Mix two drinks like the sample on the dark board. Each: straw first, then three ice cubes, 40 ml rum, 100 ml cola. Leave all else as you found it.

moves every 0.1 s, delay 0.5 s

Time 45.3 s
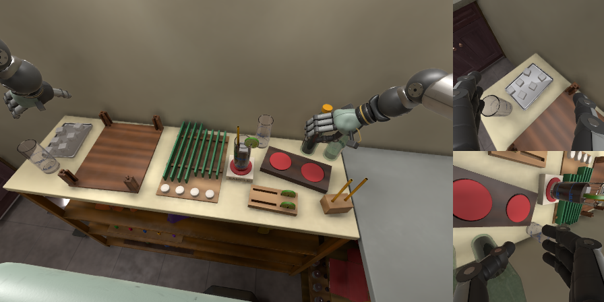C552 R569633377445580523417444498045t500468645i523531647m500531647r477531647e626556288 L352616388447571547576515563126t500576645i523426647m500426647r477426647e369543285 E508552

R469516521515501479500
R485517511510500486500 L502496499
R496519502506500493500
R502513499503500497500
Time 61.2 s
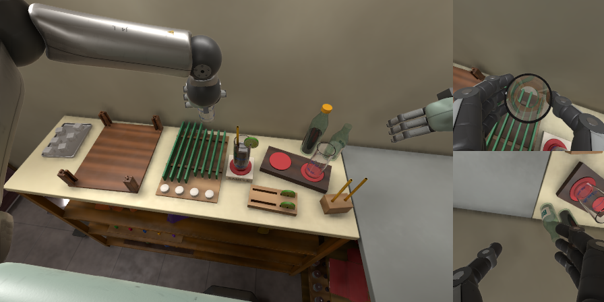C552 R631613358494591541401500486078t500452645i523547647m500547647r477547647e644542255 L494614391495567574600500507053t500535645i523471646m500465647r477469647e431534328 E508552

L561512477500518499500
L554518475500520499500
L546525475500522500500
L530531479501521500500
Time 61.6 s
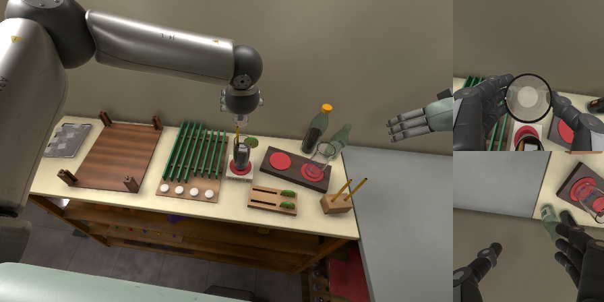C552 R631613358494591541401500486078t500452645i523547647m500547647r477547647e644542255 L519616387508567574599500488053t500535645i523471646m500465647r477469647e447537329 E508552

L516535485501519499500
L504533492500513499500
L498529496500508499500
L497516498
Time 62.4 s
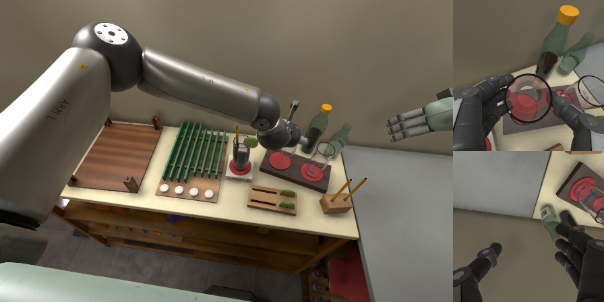C552 R631613358494591541401500486078t500452645i523547647m500547647r477547647e644542255 L553639372544567560580500440053t500535645i523471646m500465647r477469647e456548330 E508552

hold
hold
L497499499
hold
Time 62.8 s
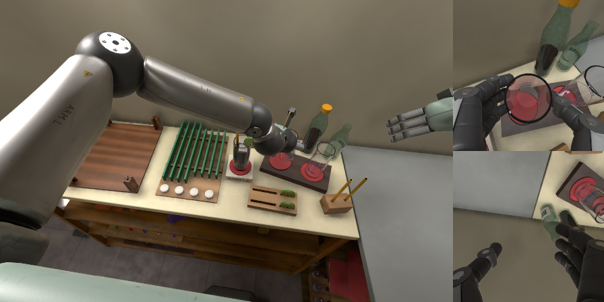C552 R631613358494591541401500486078t500452645i523547647m500547647r477547647e643542255 L553640372545567559580500440053t500535645i523471646m500465647r477469647e455549330 E508552

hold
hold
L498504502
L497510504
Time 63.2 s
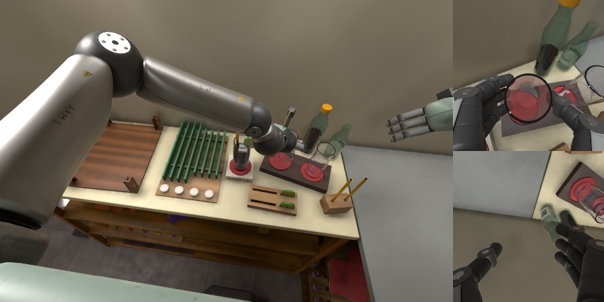C552 R631613358494591541401500486078t500452645i523547647m500547647r477547647e643542255 L552640372545567559580500440053t500535645i523471646m500465647r477469647e455549330 E508552

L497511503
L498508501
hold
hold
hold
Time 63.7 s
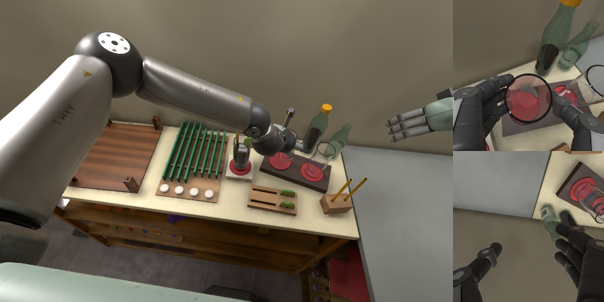C552 R631613358494591541401500486078t500452645i523547647m500547647r477547647e643542255 L552642373545567559580500440053t500535645i523471646m500465647r477469647e455551330 E508552

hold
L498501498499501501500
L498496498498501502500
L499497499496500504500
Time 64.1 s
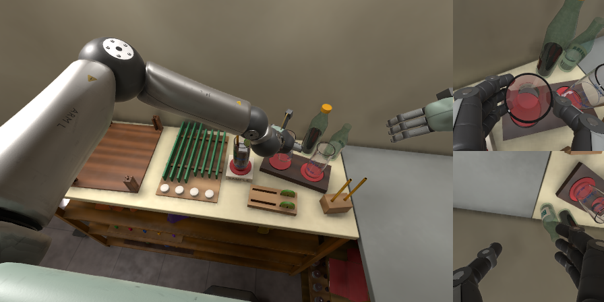C552 R631613359494591542401500486078t500452645i523547647m500547647r477547647e644542256 L552644374545566560580500440053t500536645i523471646m500465647r477469646e455551331 E508552

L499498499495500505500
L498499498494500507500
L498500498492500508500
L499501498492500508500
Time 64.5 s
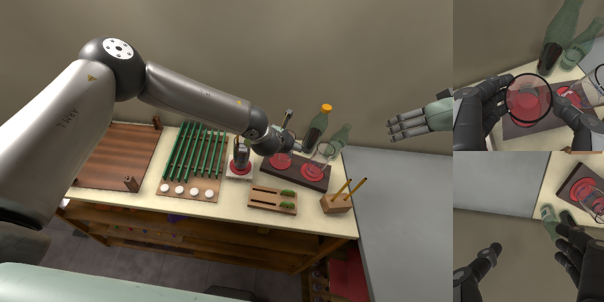C552 R631613359494591541401500486078t500452645i523547647m500547647r477547647e644542256 L552643374545567559579500439053t500536645i523471646m500465647r477469646e455550331 E508552

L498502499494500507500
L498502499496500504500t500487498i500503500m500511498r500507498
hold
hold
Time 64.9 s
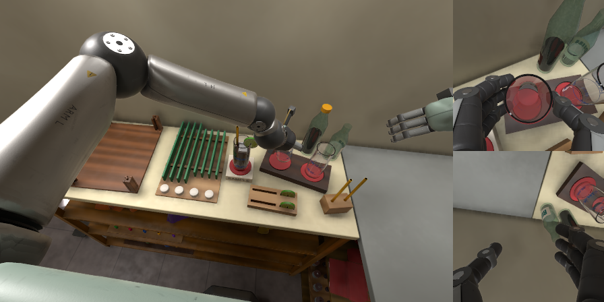C552 R631613358494591541401500486078t500452645i523547647m500547647r477547647e643542255 L552643374538577552579502439053t500536645i523471646m500465647r477469647e459548330 E508552

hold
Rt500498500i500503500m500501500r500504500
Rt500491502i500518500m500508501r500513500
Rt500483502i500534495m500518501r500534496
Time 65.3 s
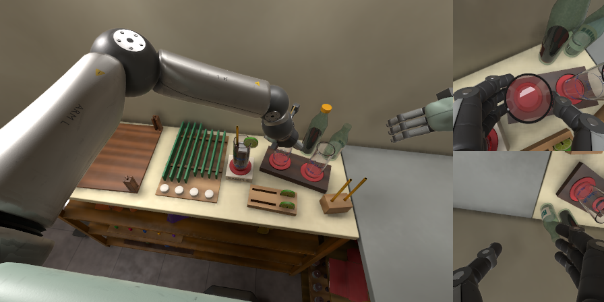C552 R631613359494591541401500486078t500452645i523547647m500547647r477547647e643542255 L551644374533582546579503439053t500536645i523471646m500465647r477469646e462548329 E508552

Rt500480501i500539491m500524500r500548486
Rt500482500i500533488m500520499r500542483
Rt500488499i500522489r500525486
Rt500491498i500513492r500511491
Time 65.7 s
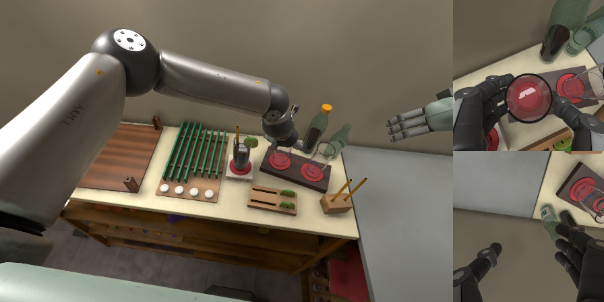C552 R631613358494591541401500486079t500451645i523548647m500547647r477548647e643542255 L551644374533582546579503439053t500536645i523471646m500465647r477470646e462548329 E508552

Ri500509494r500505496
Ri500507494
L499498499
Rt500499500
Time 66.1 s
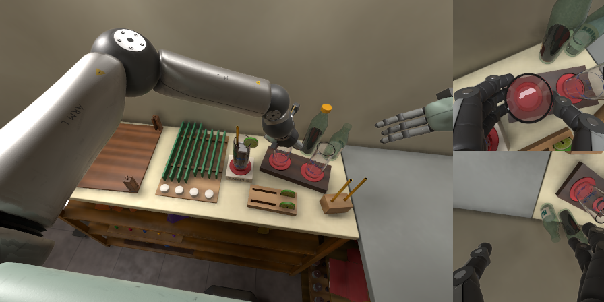C552 R631613358494591541401500486123t500431646i523589639m500572647r477595635e643542255 L551644374533582546579503439053t500536645i523471646m500465647r477470646e462548329 E508552

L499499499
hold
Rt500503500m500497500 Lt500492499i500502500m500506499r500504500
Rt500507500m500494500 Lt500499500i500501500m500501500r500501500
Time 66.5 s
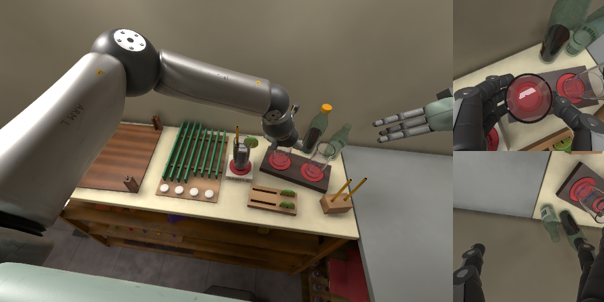C552 R631613358494591541401500486126t500425645i523601631m500574647r477603629e643542255 L551644374532582546579503439053t500536645i523471646m500465647r477470646e462547329 E508552

Rt500510500m500491500 Lt500501500i500499500m500499500r500499500
Rt500511500m500490500
Rt500510500m500489500 Lt500501500i500498500m500499500r500499500
Rt500508500m500489500 Lt500501500m500499500r500499500
Rt500506499m500490499 Lt500504500i500495500m500496500r500495500
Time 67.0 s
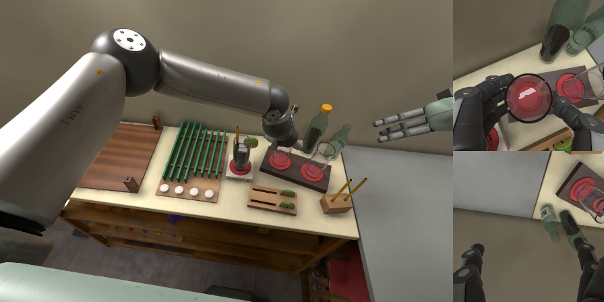C552 R631613358494591541401500486123t500429645i523602629m500570647r477603629e643542255 L551644373533582546579503439054t500537645i523471647m500465647r477469646e462547329 E508552

Rt500506499m500490499 Lt500508500i500489500m500492500r500489500
Rt500506500m500489500 Lt500511500i500485500m500490500r500487500
Rt500507500m500489500 Li500487500m500491500r500489500
Rt500508500m500488500 Lt500505500m500495500
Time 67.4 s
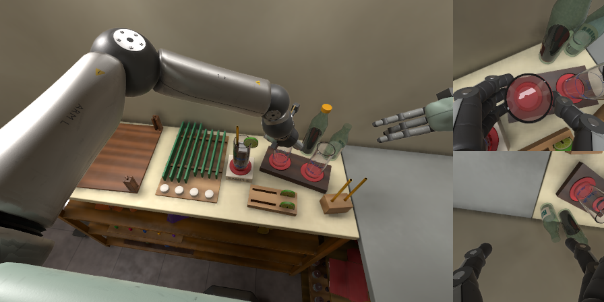C552 R631613358494591541401500486102t500439646i523602629m500558647r477603629e643542255 L551644373533582546579503439057t500538645i523470647m500463647r477468646e462547329 E508552

Rt500509500m500488500 Lm500498500
Rt500509500m500488500
Rt500509500m500488500
Rt500509500m500488500
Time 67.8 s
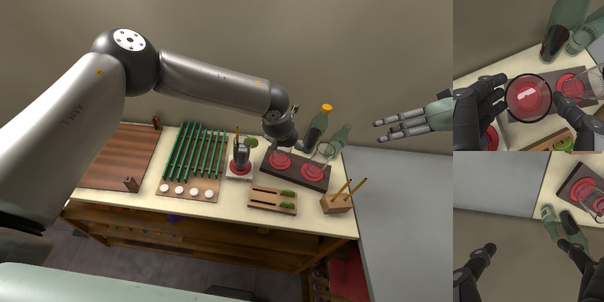C552 R631613358494591541401500486084t500445645i523602629m500546647r477603629e643542255 L551644373533582546579503439074t500547645i523457647m500455647r477456646e462547329 E508552

Rt500509500m500488500
Rt500509500m500495500
Rt500510500m500495500
Rt500511500m500497500
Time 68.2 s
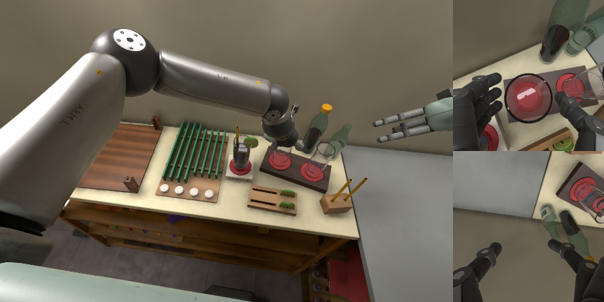C552 R631613358494591541401500486062t500454645i523602629m500533647r477603629e643542255 L551644373533582546579503439077t500548645i523454647m500453647r477454646e462547329 E508552

Rt500512500
Rt500512500m500498500
Rt500503499i500499501m500494499r500499501
Rt500502499i500501500m500499500r500499500
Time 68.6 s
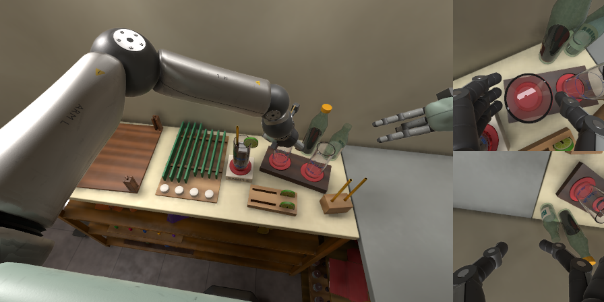C552 R631613358494591541401500486043t500463645i523602629m500523647r477603629e643542255 L551644373533582546579503439077t500548645i523454647m500453647r477454646e462547329 E508552

Rt500503500
R495499497499502501500t500504499i500500501m500498499 L499495499
R487501491495508505500t500508498i500495504m500490497r500498502 L499484499
R478502485490514510500t500501500i500499501m500501500r500501500 L499472499
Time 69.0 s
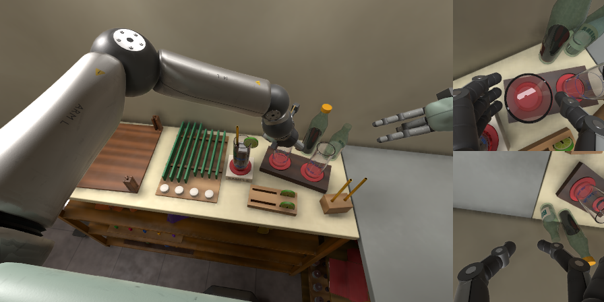C552 R631613358494591541401500486028t500474645i523602629m500520646r477603629e643542255 L551644373533582546579503439077t500548645i523454647m500453647r477454646e462547329 E508552

R469502479485521514500t500501501i500501499r500500501 L497462499499499500500
R464503476482526517500r500501499 L491456499499498501500
R462503476480528519500e492494518 L480453500498496501500
R464503476478529520500e493490514 L468455501497495501500
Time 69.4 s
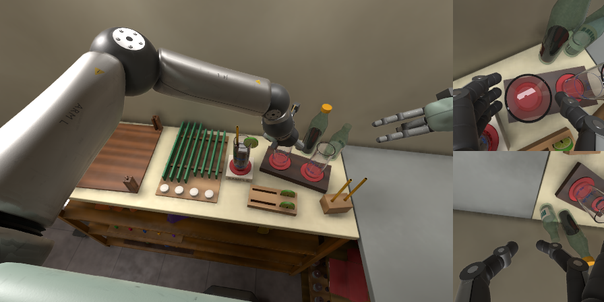C552 R629613357493592539400496492021t500477644i523602630m500516646r477601629e643541256 L551641373533582546579503439077t500548645i523454647m500453647r477454646e462546329 E508552

R466501477479530521500r500502498e495493509 L453462503496493502500
R468503477478530521500r500502498 L441470504495493502500
R469504478478530521500 L434480504495493502500
R471507480479530520500 L430489505496493502500
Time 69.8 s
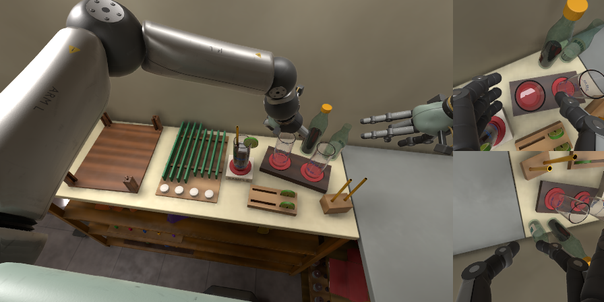C552 R614615347480596519408475531023t500478645i523601631m500519646r477600631e641540261 L548623373531583546581502442077t500548645i523454647m500453647r477454646e457535328 E508552

R474509482479530520500r500502498 L429497505496493502500
R479511484480528520500r500505495 L431503504496494501500
R485513487482525518500 L434508504496494501500
R491514491487519513500 L441511503497495502500e462505488
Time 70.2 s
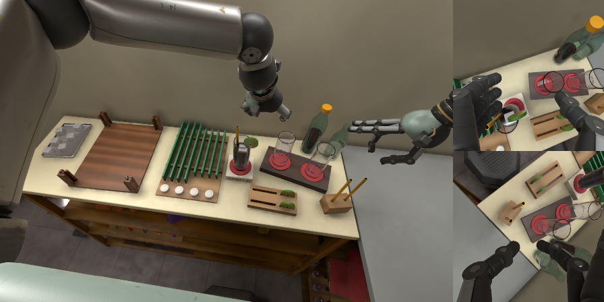C552 R601617337456590502441469575024t500478645i523601631m500519646r477598633e641541262 L525610375524587544587501450077t500548645i523453647m500453647r477454646e438526326 E508552

R495515496492511508500 L454511502498497502500
R498513498497505503500 L469509502499498501500
R499508499 L485506501
hold
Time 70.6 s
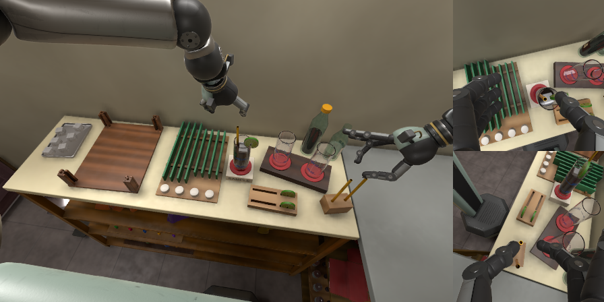C552 R591622330431573501488488599024t500478645i523601631m500519646r477598634e644550256 L492612377518590540591500460077t500548645i523453647m500453647r477454646e415526322 E508552

hold
hold
L499498498
R499498499500500500500
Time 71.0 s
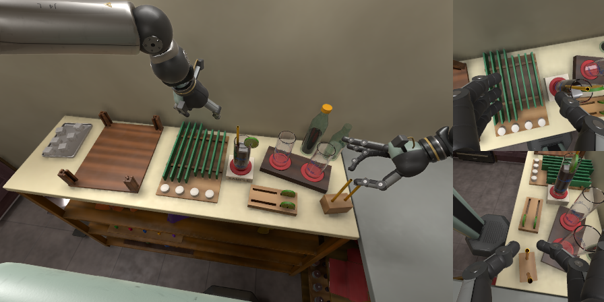C552 R591627330428569502496492600024t500478645i523601631m500519646r477598633e645553254 L481615378516591539592500462077t500548645i523453647m500453647r477454646e406528318 E508552

R497498500
R496498500
hold
hold
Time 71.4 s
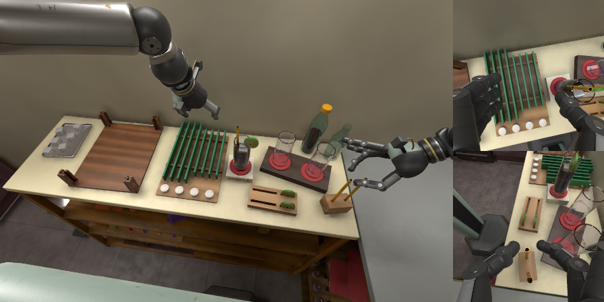C552 R591627330428569502495492600024t500478645i523601631m500519646r477598633e645553254 L481615378516591539592500462077t500548645i523453647m500453647r477454646e406528318 E508552

hold
R501510497
R503520496501500501500
R502522497
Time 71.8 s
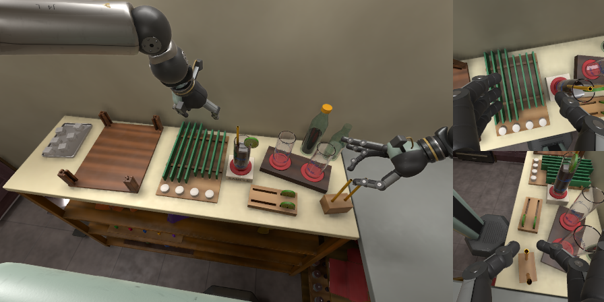C552 R590626330428569502495492600024t500478645i523601631m500519646r477598633e645553254 L481615378516591539592500462077t500548645i523453647m500453647r477454646e406528318 E508552

R500517499
R499510499
hold
hold
hold
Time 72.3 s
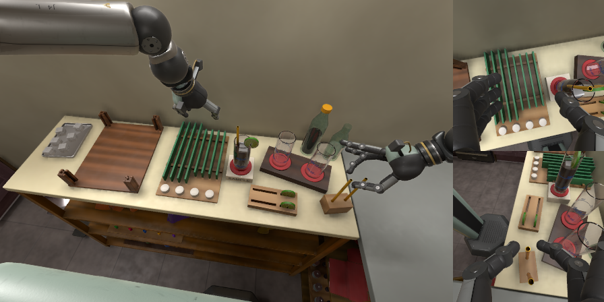C552 R591632330427569503496491600024t500478645i523601631m500519646r477598633e645556255 L482615378516591539592500462077t500548645i523453647m500453647r477454646e406528318 E508552

Rt500504500m500497501
Rt500506500m500496501
Rm500495500
Rt500506500m500494500
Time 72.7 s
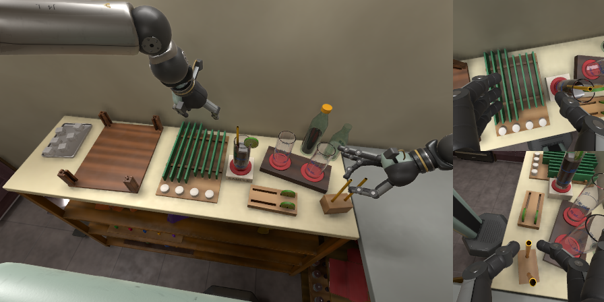C552 R591636330427568503495491600024t500478645i523601631m500519646r477598633e644557255 L481615377516591539592500462077t500548645i523453647m500453647r477454646e406528318 E508552

Rt500506500m500494500
Rt500506500m500494500
Rt500506500m500494500
Rt500506500m500494500
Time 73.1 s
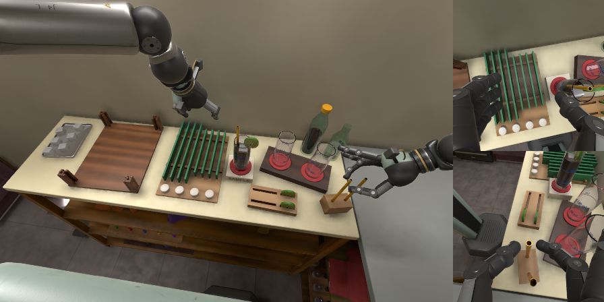C552 R591636330427569503496491600018t500481645i523601631m500517647r477598633e644556255 L481615378516591539592500462077t500548645i523453647m500453647r477454646e406528318 E508552

Rt500503499m500495498
Rt500506497i500499500m500489495r500502498
Rt500509495i500496503m500484491r500499501
Ri500493506r500496503
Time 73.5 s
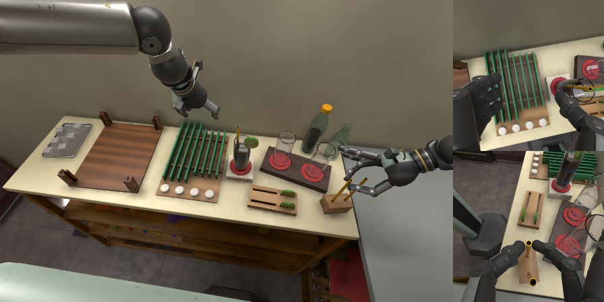C552 R591636330427569503496491600006t500487645i523601631m500511647r477598633e644556255 L481615378516591539592500462077t500548645i523453647m500453647r477454646e406528318 E508552

R498493499t500511495i500494505m500484492r500495504
R498482499i500496503m500484493r500495504
R499472499i500496502r500494504
R498466499r500496502
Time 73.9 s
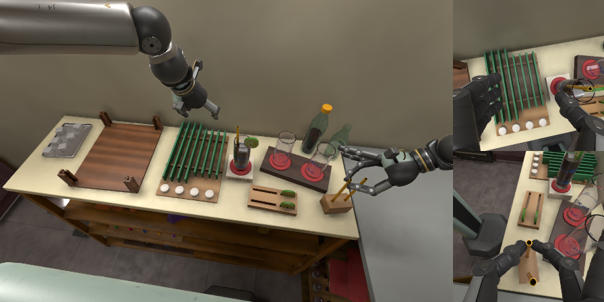C552 R591636330427569503496491600003t500489646i523599632m500510647r477597634e644556255 L481615378516591539592500462077t500548645i523453647m500453647r477454646e406528318 E508552

R496459500
R492450500i500501499r500496502
R484446502r500493504e498483502
R473445503
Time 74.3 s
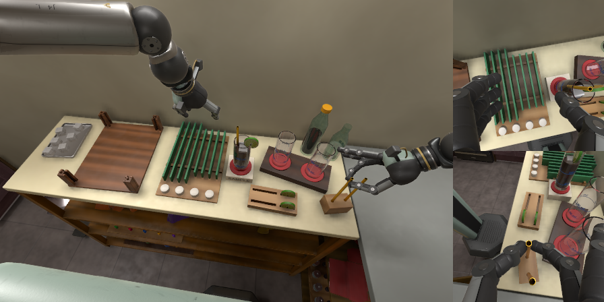C552 R591629330427569503496491600002t500489645i523591639m500509647r477591638e645555254 L481615377516591539592500462077t500548645i523453647m500453647r477454646e406528318 E508552

R465447507
R461453511r500496502
R467463516
R479473520
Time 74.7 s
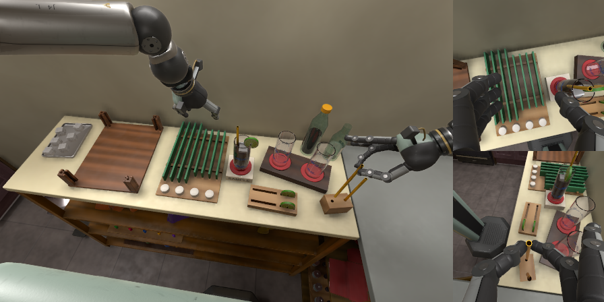C552 R589613330427569503496491600002t500489645i523584643m500509647r477587640e646549252 L481615378516591539592500462077t500548645i523453647m500453647r477454646e406528318 E508552

R494482524
R508488528500500500500
R519495533e481480531
R527501537e476473533
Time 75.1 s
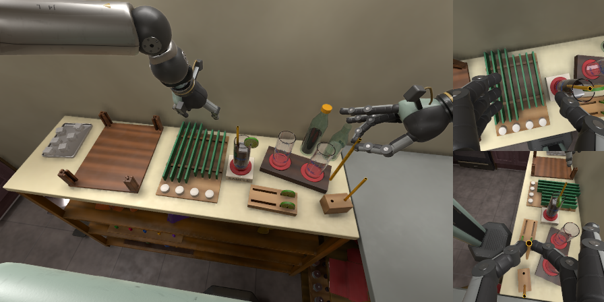C552 R575592334428569503495491599002t500489645i523584643m500509647r477581644e643544258 L482615378516591539592500462077t500548645i523453647m500453647r477454646e406528318 E508552

R526505535e473474533
R516508527e476486529
R507507516501500499500e483495521
R502504505e491501512
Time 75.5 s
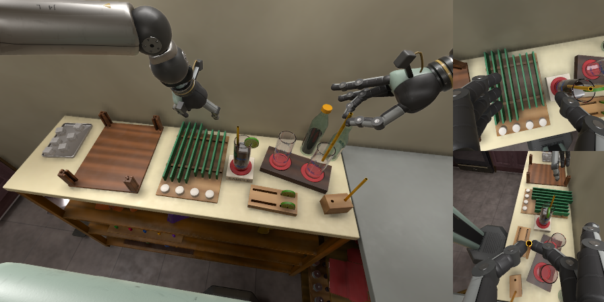C552 R574585345427569502495492600002t500489645i523584643m500509647r477580644e637538270 L482615378516591539592500462077t500548645i523453647m500453647r477454646e406528318 E508552

R499500499
hold
R499499498
hold
